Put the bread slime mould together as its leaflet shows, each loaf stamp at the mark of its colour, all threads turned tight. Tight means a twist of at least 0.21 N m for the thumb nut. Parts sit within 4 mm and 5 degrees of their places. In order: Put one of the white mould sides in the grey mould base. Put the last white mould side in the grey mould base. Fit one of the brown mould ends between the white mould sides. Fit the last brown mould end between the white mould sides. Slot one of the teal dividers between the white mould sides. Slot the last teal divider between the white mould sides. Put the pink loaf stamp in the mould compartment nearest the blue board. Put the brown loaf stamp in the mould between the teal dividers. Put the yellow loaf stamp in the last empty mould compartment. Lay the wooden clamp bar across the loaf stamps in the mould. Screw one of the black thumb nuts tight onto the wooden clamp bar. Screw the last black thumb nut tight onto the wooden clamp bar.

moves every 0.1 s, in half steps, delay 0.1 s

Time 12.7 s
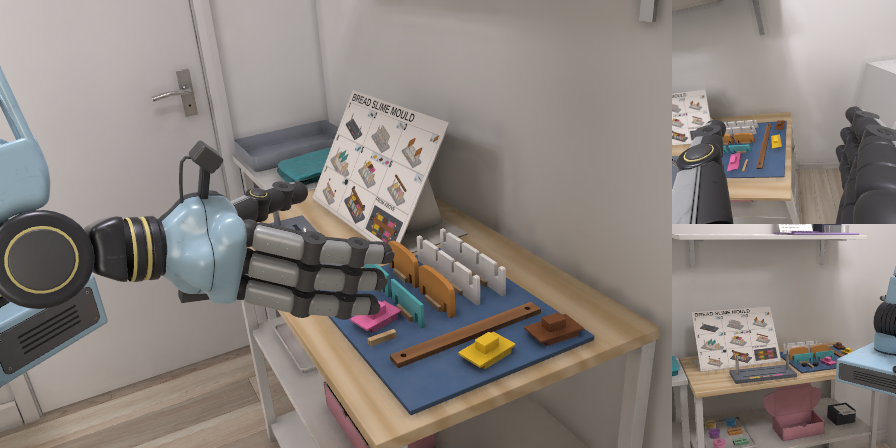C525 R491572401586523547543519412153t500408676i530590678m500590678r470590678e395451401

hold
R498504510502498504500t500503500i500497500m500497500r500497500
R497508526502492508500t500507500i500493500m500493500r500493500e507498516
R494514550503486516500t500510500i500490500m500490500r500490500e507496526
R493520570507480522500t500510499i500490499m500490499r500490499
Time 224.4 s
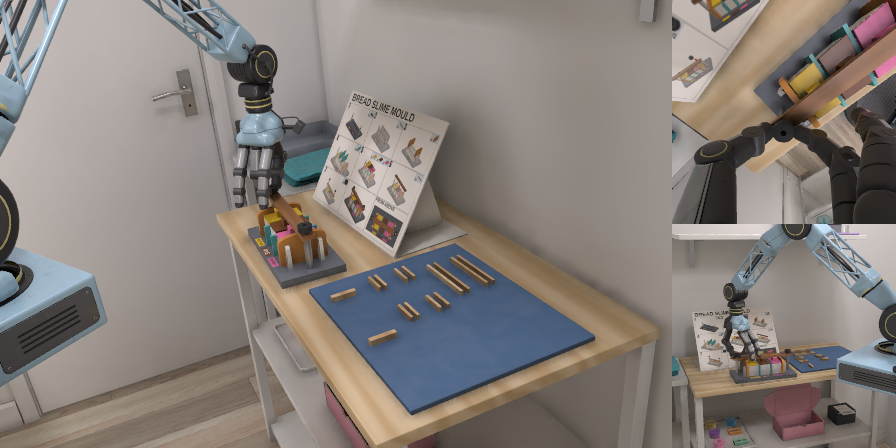C525 R450628589500600500462500407024t500475676i530595676m500522678r470594676e394485519

R500498500500498500500t500499500m500500499r500501500
R500498500500490500500m500500499r500501500
R500498500500456500500t500499500m500500499
R500498500500418498500t500499500
R500498498500398498500t500497500m500502500
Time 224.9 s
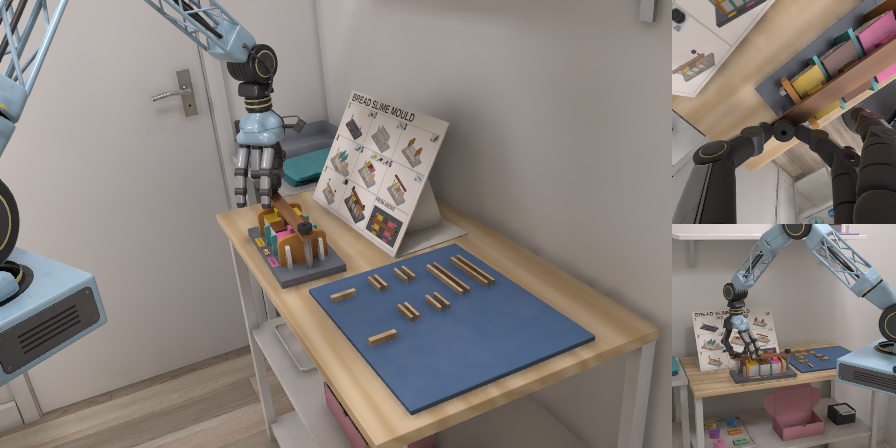C525 R450627590500600500474500403027t500473676i530595676m500524678r470596676e395484519

R500498498500394500500t500494499i500510495m500506500r500509495e547492474
R500498498500396500500t500495500i500519489r500518490
R502500500500396500500t500497500i500520488r500520488
R500500500500396500500i500518488r500518488
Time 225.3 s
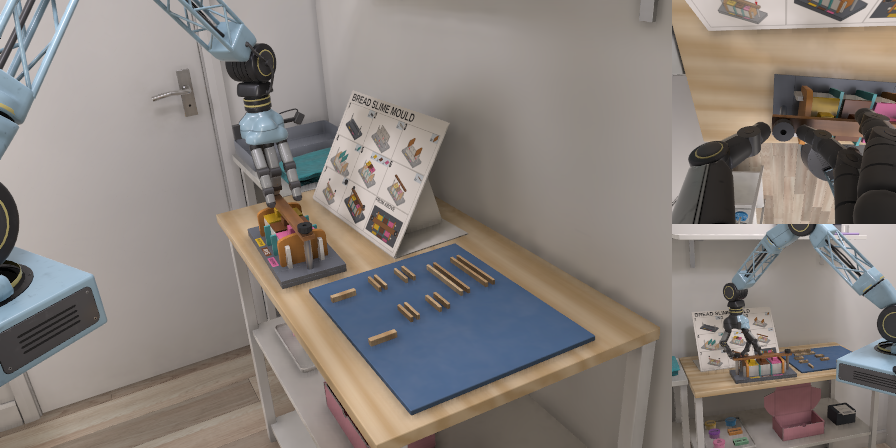C525 R450627589500600500545500411037t500469676i530604671m500528678r470604672e403483514

R500500500500396502500i500511492r500512491
R502498498500396502500i500507494r500508494
R502500500500394500500i500504496e549502474
R500500500500394500500r500502498
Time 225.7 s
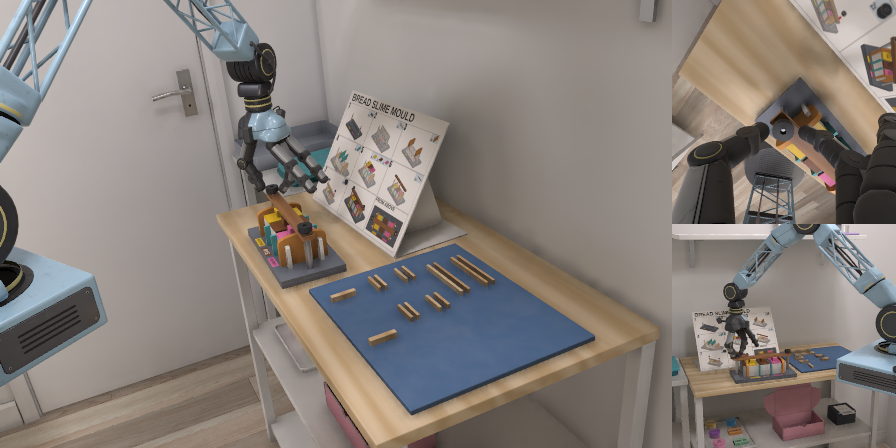C525 R450627589500600500594500465039t500468676i530622660m500530678r470623659e412483510

R502500500500396500500
R502498500500396500500
R500500500500396500500i500501500r500503497
R500500500500396500500
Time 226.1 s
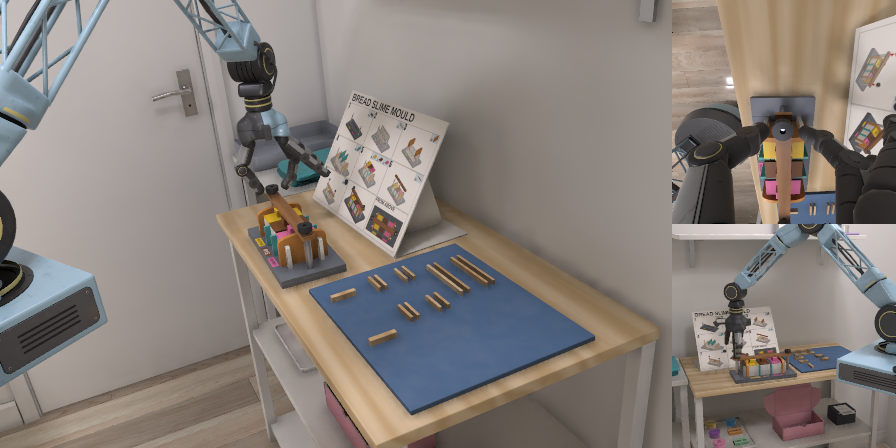C525 R450627590501600500588499547039t500468676i530624657m500530678r470622659e423484504

R500500500500396500500e551514476
R500500500500396500500r500504496
R502500500500396500500
R500500500500398500500
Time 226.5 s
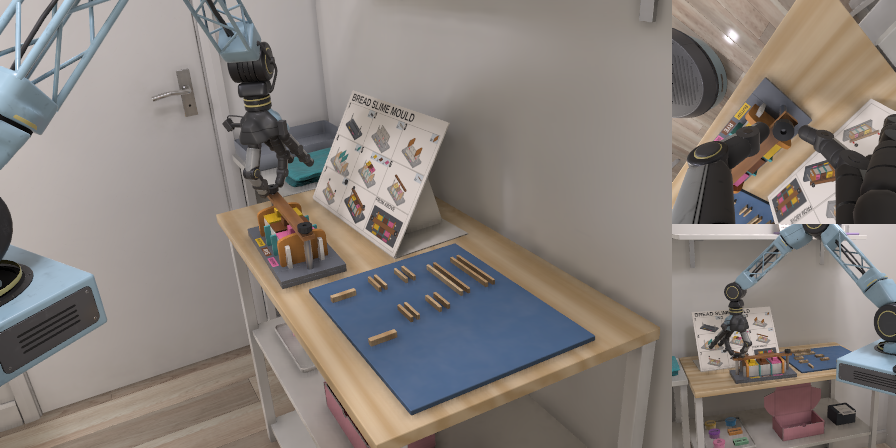C525 R450627590501600500541499591039t500468676i530625657m500530678r470622659e430486500

R500500502498400500500
R500500500498400500500
R500500500500400500500e545524478
R498502500500400500500
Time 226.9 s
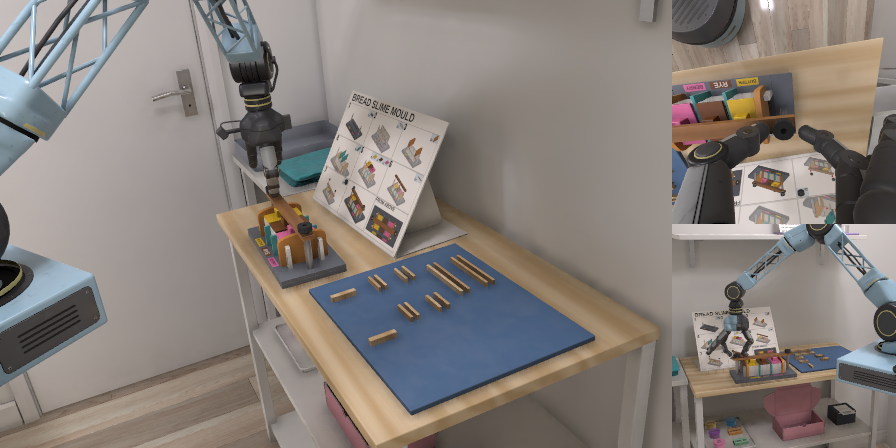C525 R450627590501600500470500596039t500468676i530625657m500530678r470622659e438490497

R500500500500400500500
R500500502500402500500
R500500500500404500500
R500500498498404500500e541532482
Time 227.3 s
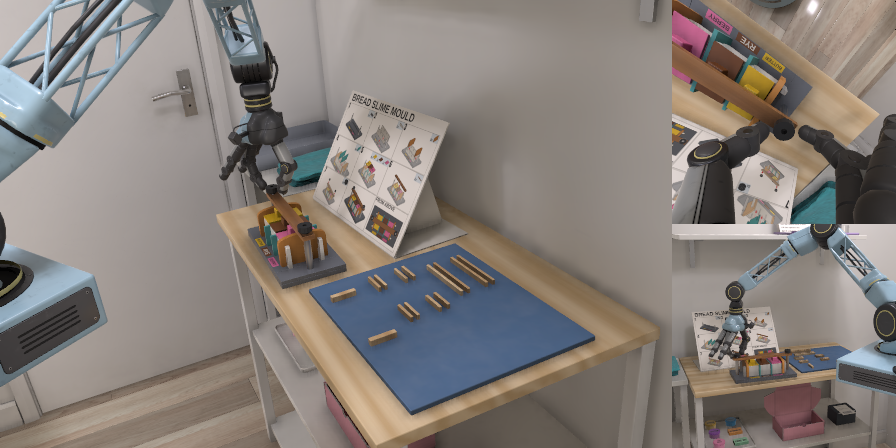C525 R450627590500600500415500553039t500468676i530625657m500530678r470622659e447495492

R498500500498404500500
R500500500500404500500
R500500500500404500500
R498500498500404500500e535532485
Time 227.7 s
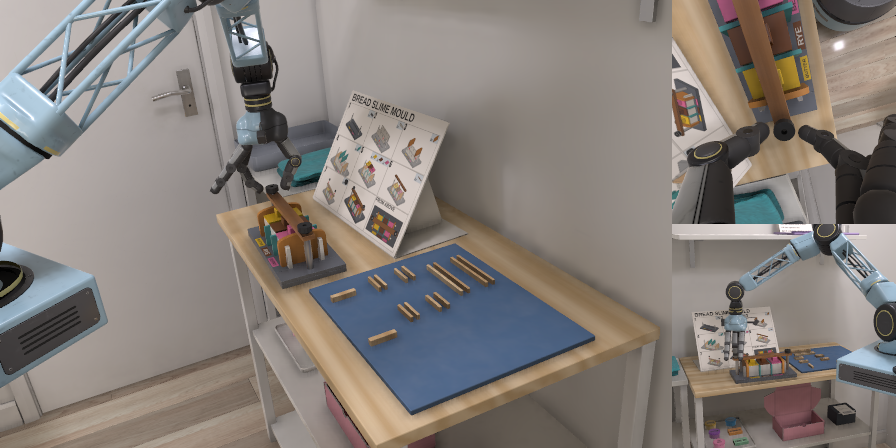C525 R450627590500600500401500487039t500468676i530625657m500530678r470622659e455501489

R500500500500406500500
R500502498500406500500
R500500500500408500500e531534487
R498500498500408500500
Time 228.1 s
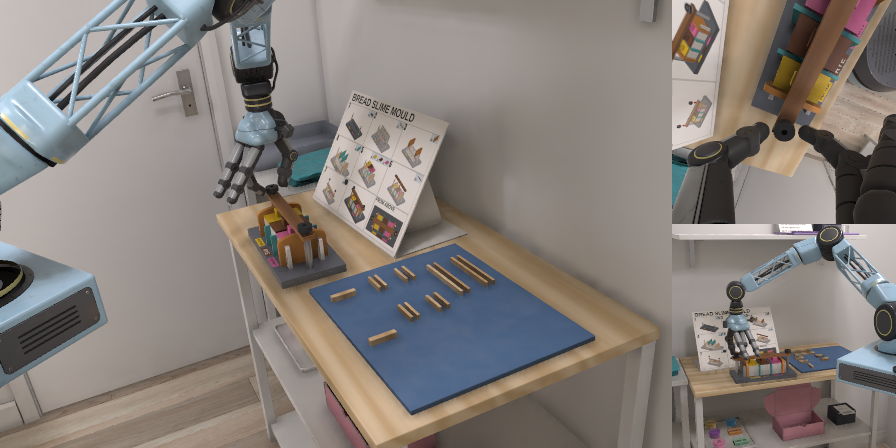C525 R450627590500600500431500428039t500468676i530625657m500530678r470622659e461507486

R500500500500408500500
R500500498500422500500
R500500500500456500500
hold
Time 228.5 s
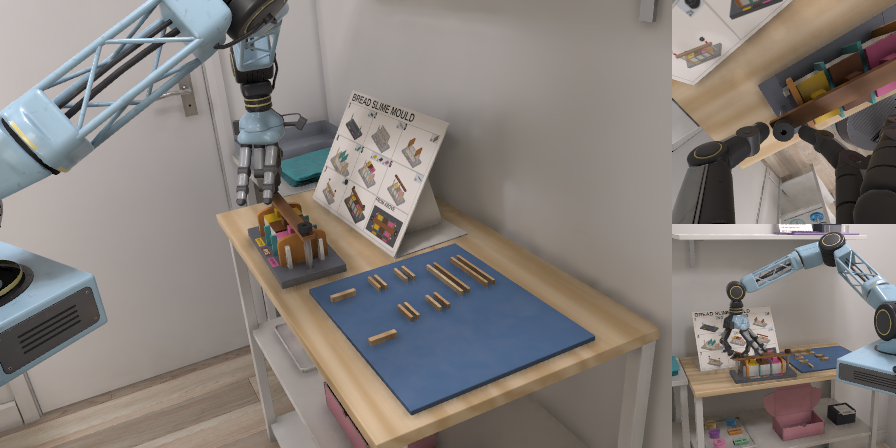C525 R450627589500600500487500401039t500468676i530625657m500530678r470622659e466513484

R500500500
Re502504498
hold
hold
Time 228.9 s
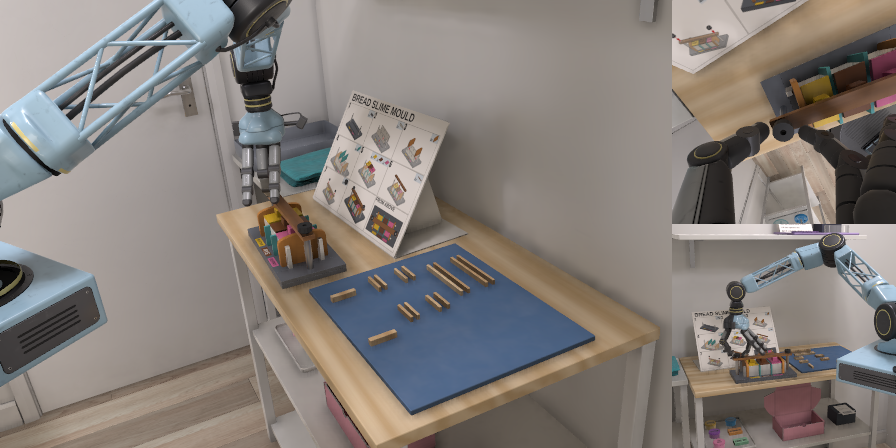C525 R450627589500600500493500400039t500468676i530625657m500530678r470622659e467514484

Rt500502500m500498500r500503498
Rt500505500m500496500
R500500500500502500500
Rt500505500m500496500
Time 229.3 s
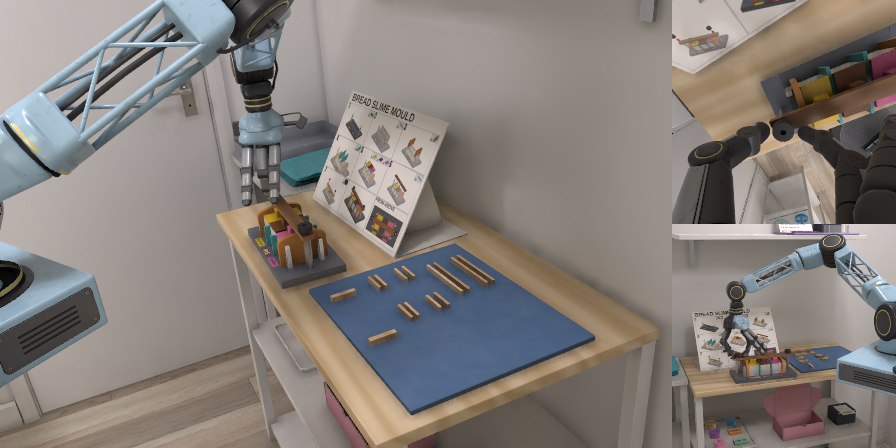C525 R450627589500600500493500400036t500470676i530625657m500528678r470624658e467514484

R500500500500504500500t500505500m500496500
R500500500500510500500t500499500
R500500500500540500500t500499500m500496501
R500500500500572500500t500503499m500497499e482476507
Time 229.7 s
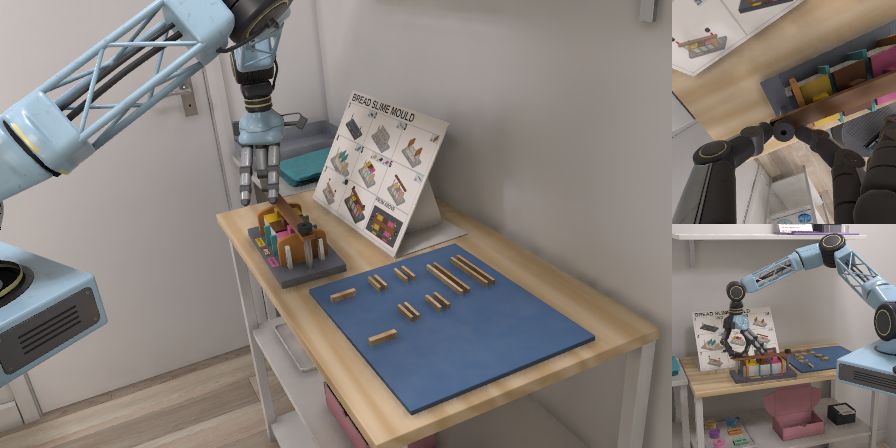C525 R450627589500600500489500401028t500473676i530625657m500524678r470625657e467514484

R498498502500590500500t500510497i500497503m500488496r500495505
R498500502500592500500t500516495i500493506m500480492r500493506
R500498502500592500500t500516495i500492507m500477491r500493506e473468513
R500498502500594500500t500516495i500492506m500476491r500490508
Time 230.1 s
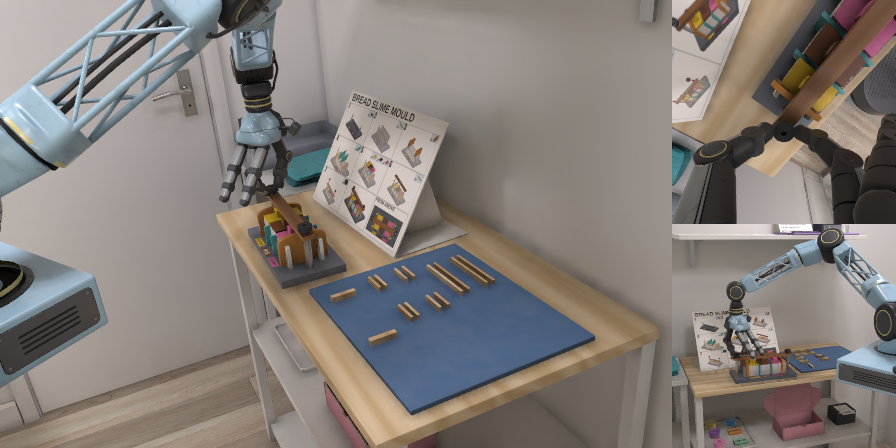C525 R450627590500600500437500422024t500475675i530622659m500522677r470622660e462508486

R500500502500596500500i500492506r500494505
R500498502500596500500i500492506r500495503e467470513
R500498502500596500500i500492505m500476490r500497502
R500498502502596500500i500493504r500496502
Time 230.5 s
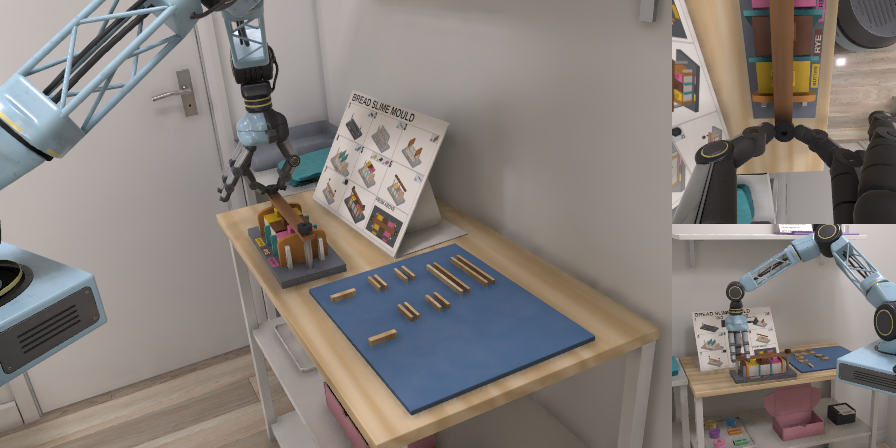C525 R450627590500600500402500479023t500476675i530612667m500522678r470610669e456502489

R500498502500596500500i500496502r500495503
R502498502500596500500i500494503r500495503e467474515
R502500502500598500500i500493504r500495503
R502498502500598500500
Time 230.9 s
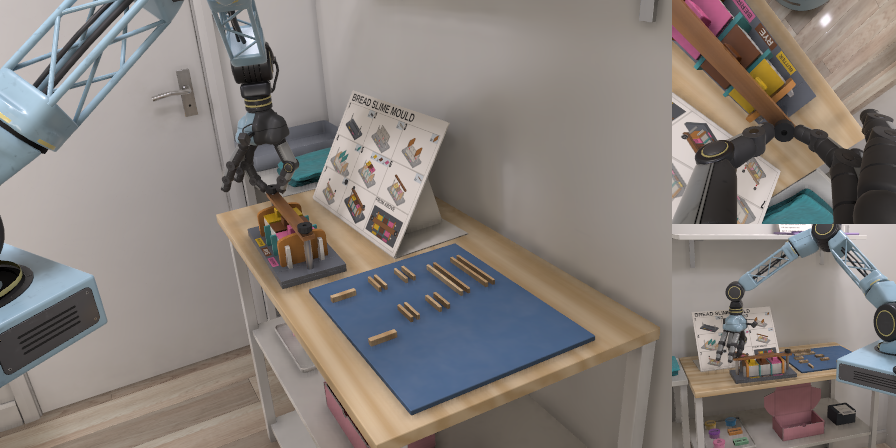C525 R450628590500600500411500545023t500476676i530605672m500522677r470605672e448496492

R502500502500600500500i500495502
R502500502500600500500
R502500500502600500500e461478516
R502500500500600500500i500498501r500499500
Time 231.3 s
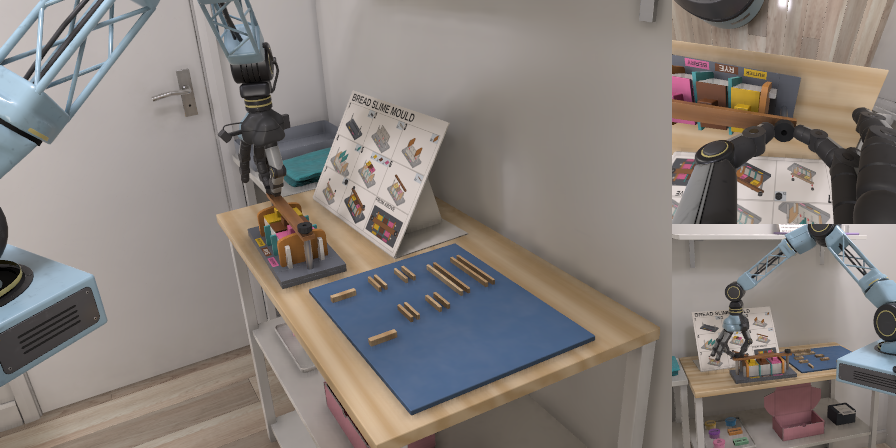C525 R450628590500600500462500592023t500476676i530597675m500522677r470602674e440491496

R504500500500602500500
R504500500500602500500i500498501r500498501
R502500500500604498500m500477491r500497501e459484518
R502500500500604500500
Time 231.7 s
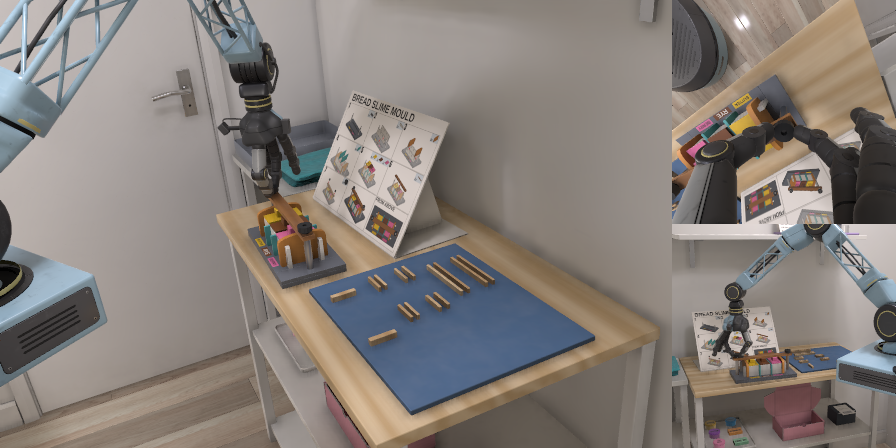C525 R450628590500600500532500595023t500476676i530595676m500522677r470600674e432487500

R502500498500606500500
R502500498500606500500t500516494r500497501
R502500498500606500500
R502500498500604500500
